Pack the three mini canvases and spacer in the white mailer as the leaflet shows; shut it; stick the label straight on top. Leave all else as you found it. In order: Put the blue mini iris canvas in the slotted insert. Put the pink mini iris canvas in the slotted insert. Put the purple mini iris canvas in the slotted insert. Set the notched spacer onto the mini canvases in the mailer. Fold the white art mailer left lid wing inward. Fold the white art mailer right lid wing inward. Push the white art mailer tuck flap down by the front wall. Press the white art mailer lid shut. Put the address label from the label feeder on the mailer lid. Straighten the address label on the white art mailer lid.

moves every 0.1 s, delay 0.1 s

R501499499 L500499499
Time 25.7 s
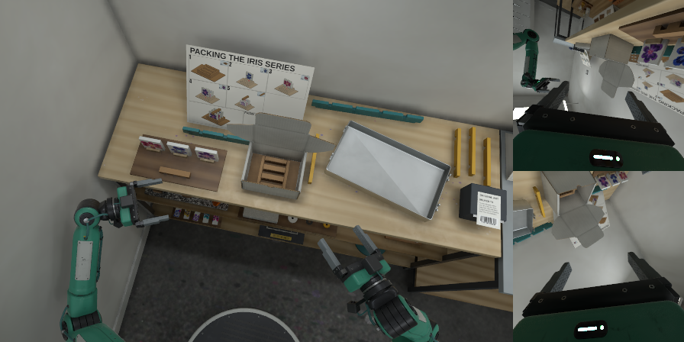C571 R556728291454522586416458465110e626795228 L437773324596515524475507596110e371813231

R501498499 L500498499
R500495498e500497500 L501494499e500496501
R500491498e499493499 L501490499e500491501
R501487498e499489499 L500487498e501487501
R501484498e500486499 L500484498e501484501
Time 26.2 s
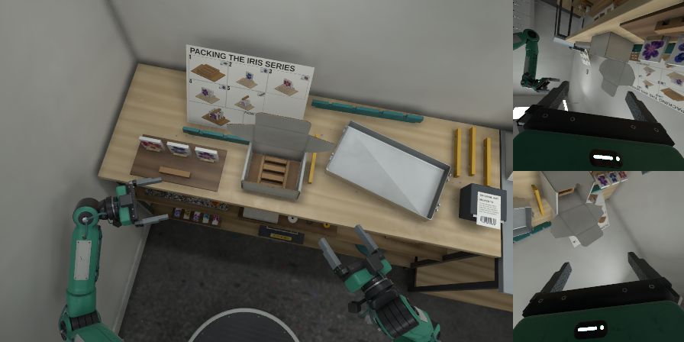C571 R556725291454522586416458466110e626793228 L437770324596515524475507596110e371811232

R500481499e500482500 L501480499e500481501
R500477499e500478501 L501476499e500478502
R501473499e500476503 L500473499e499477503
R501475498e500477502 L500475499e499478503
R500479498e500480500 L501478499e500480501
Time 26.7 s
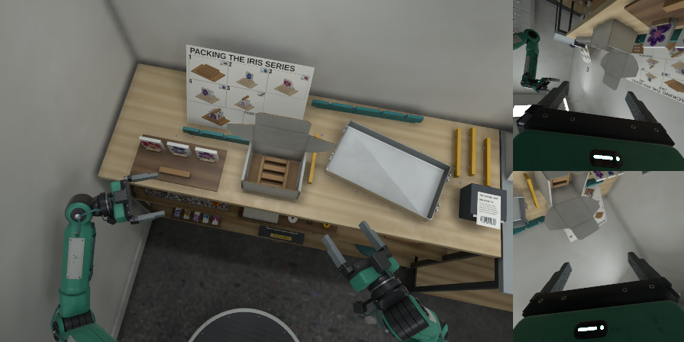C571 R557713291454522586416458466110e626782229 L437758324596515524475507596110e371800232

R500480498e500482499 L501480498e501480501
R501479499e500481499 L500479498e501480501
R501479499e500481500 L500478499e500479501
R501478498e500480500 L501478499e500479502
R500479498e499481500 L501479499e501480501
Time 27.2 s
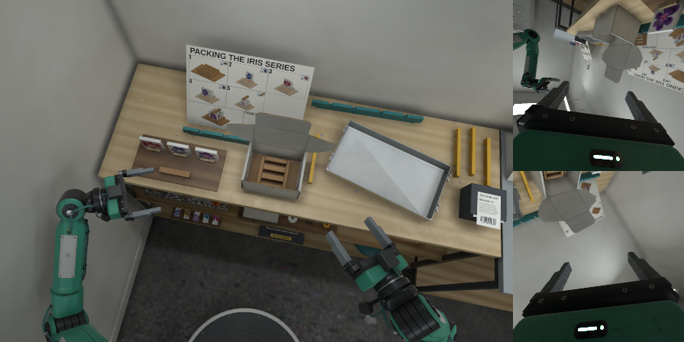C571 R556702291454522586416458466110e626770229 L437747324596515524475507596110e370789232

R500479499e499481500 L501479498e501480501
R501479499e500481499 L500479498e500480501
R501479498e500480500 L500478499e500479502
R501479498e500481500 L501479499e500480502
R500480498e500481500 L501480499e500480501
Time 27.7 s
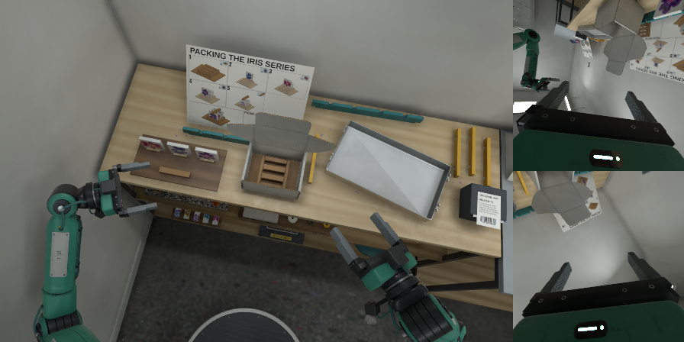C571 R556690291454522586416458466110e626759229 L437735324596515524475507596110e370778232

R500481499e500483499 L500481498e501481501
R501480499e499482499 L500480498e501481501
R501479498e499481500 L501479499e501480502
R501480498e500481499 L501479499e500479501
R500479498e500481499 L500478498e500479501
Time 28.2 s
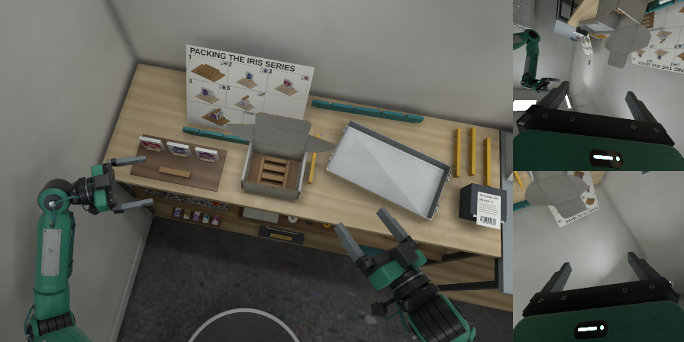C571 R556679291454522586416458466110e626748229 L437725324596515524475507596110e371767232

R500479498e500481500 L500478498e501479501
R501479498e499481500 L501479499e501480502
R501480499e500482499 L501480499e501480502
R501479499e500480500 L501478499e500479501
R501478498e500480500 L500478498e500479501
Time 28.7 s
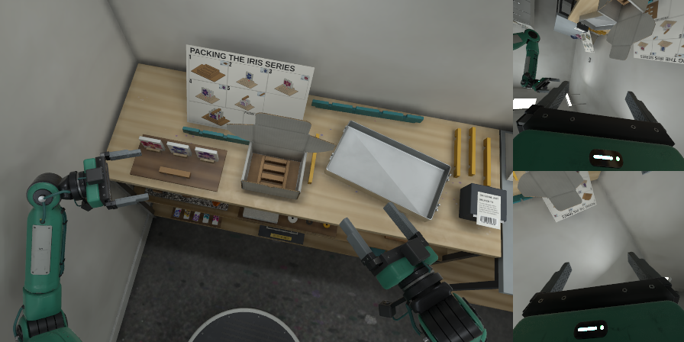C571 R556668291454522586416458466110e626737229 L437713324596515524475507596110e371755232

R501478498e500480500 L500478498e500480501
R500480498e500482499 L501480498e501480501
R500480498e499481499 L501479499e501479502
R501480498e499482499 L501479499e501480501
R501482498e499484497 L501482498e501481500
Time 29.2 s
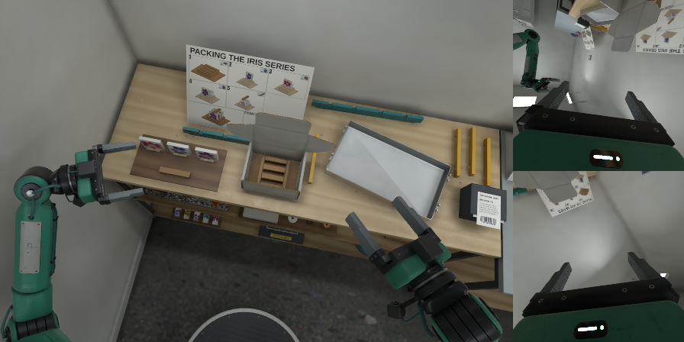C571 R556657291454522586416458466110e626725229 L437702324596515524475507596110e371744232

R501486498e500487496 L501486498e502484499
R501490498e500491497 L500489498e501489500
R501495499e499496499 L500494499e500494501
Le500498502
R500498499 L501498499
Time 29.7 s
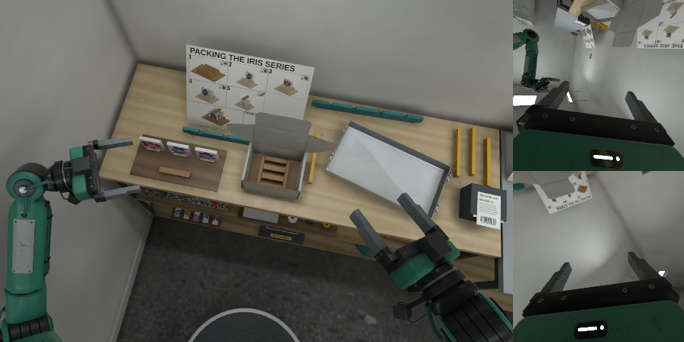C571 R557652290454522586416458466110e626719228 L437697324596515524475507596110e371737231

hold
hold
hold
B502498502
B509493508
B519486518
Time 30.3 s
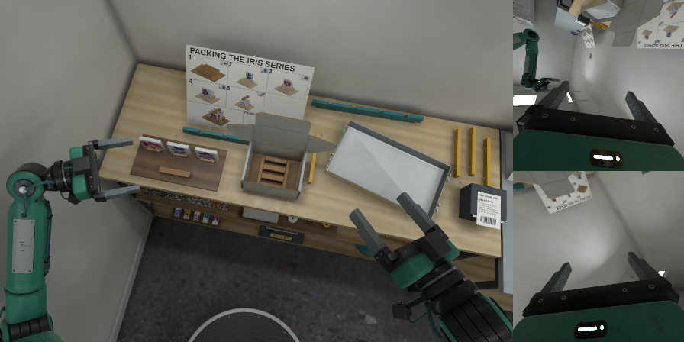C571 R556651291453522586416458465110e626719229 L437697324596515524474507596110e371737231

R505501502 B529478527
B538472535
B545468540
B548465543
B549465545
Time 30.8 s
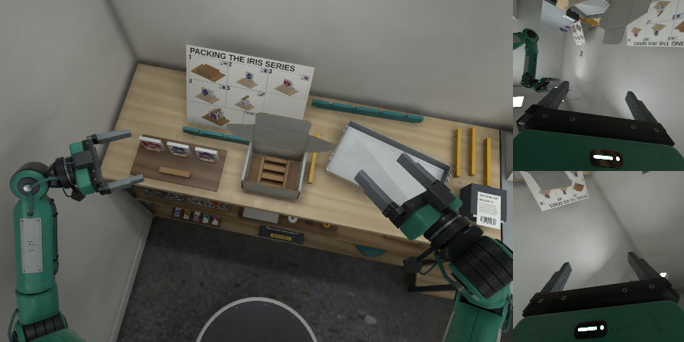C571 R560651311444522580420458456110e635719257 L437697331592515535464507593110e381736232

B547466544
B543469540
B536474533
B528479526
B518487516
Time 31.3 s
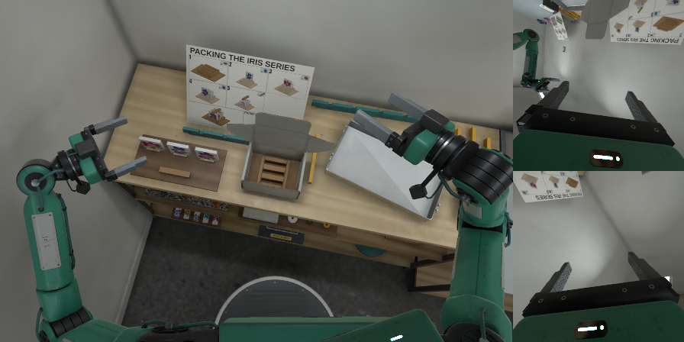C571 R559652340432522570428458444110e642719298 L435697340586515549450507586110e396737233

B508494507
hold
hold
hold
hold
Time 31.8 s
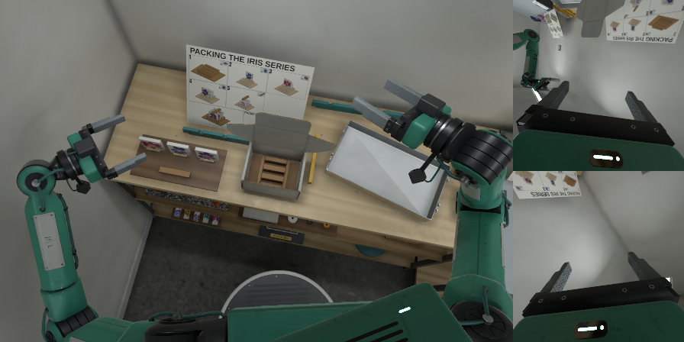C571 R558651344430522568430458442110e643719306 L434696341584515552447507585110e399737233

hold
hold
hold
hold
hold
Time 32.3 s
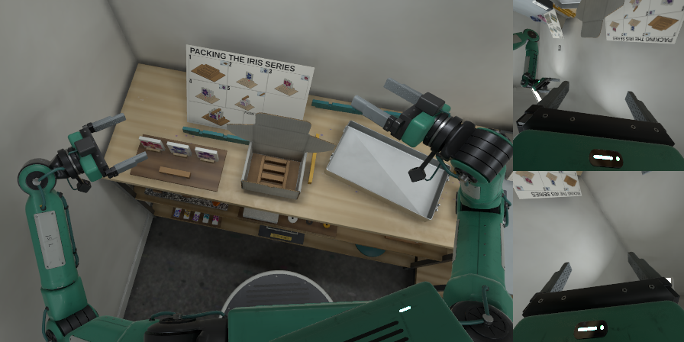C571 R558651345430522568430458442110e643719306 L435697342584515552447507585110e399737233

R504502499501496502496 L501500499500499496496
R507505498502491505500 L502500500500497491500
R511508496503485509496 L503500500500495484496
R514511494504480512500 L503501500500493477500
R517512495504478516496e491544461 L502502500500491474496
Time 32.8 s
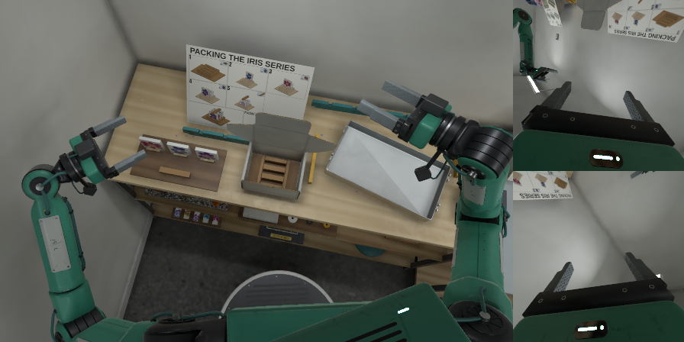C571 R560654344420515558442455432102e645727298 L435697342583503555445515582102e404742232

R519513496504478520500e477545464 L500504501499491472500
R519513497504480523496e466544468 L498505503497491471496
R519513498503483525500e456539473 L498507504496491471500
R519513499501486526496e449535475 L498508503495491471496
R519513499500488528500e446530477 L498508503495492472500
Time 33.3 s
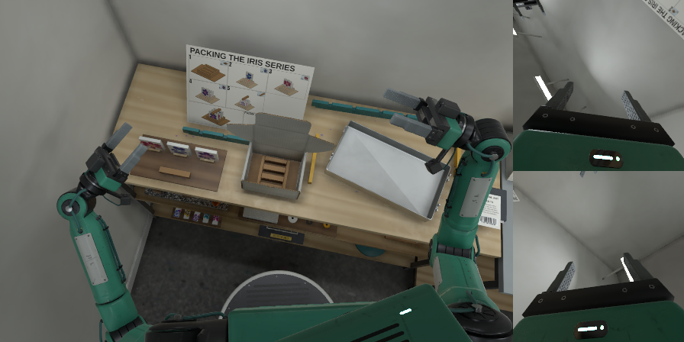C571 R571661343406477525491447416094e633750279 L434700344563465569448547572094e428759226

R519514499498491529500e444526477 L497510504494492472500
R518514502495494529500e443521477 L497512505493492472500
R517515503493497528500e443516476 L497514505492492472500
R517516504491499528500 L497516505491492472500
R517516505488501528500 L498517506490492473500
